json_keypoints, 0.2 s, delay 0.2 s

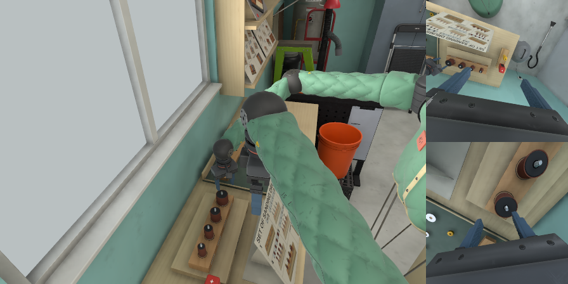R 812 -84 163, 0 0 -100, 75 66 0, 63. L 619 318 584, 0 0 -100, 0 100 0, 110. Base. Camera 580 770 1058, 25 -77 -59, -96 -26 -6
{"right": {"points": [812.2, -83.6, 283.1, 780.5, -111.4, 163.3, 843.4, -56.5, 163.0]}, "left": {"points": [619.1, 318.4, 703.5, 618.7, 383.4, 583.5, 618.9, 253.4, 583.5]}, "base": [0.0, 0.0, 0.000]}

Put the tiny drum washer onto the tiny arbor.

{"right": {"points": [769.2, -171.7, 270.1, 747.4, -196.4, 150.2, 790.9, -147.8, 150.0]}, "left": {"points": [619.5, 316.8, 703.8, 619.1, 381.8, 583.8, 619.2, 251.8, 583.8]}, "base": [0.1, 0.0, 0.001]}
